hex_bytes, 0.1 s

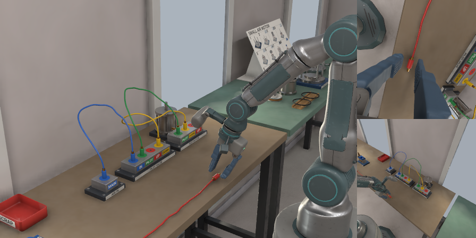R 118 766 1399, -30 94 18, -80 -35 49, 32. Camera 1664, 0 39 92, 100 0 0

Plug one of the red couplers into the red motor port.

7FB7F685E8017EC834C53
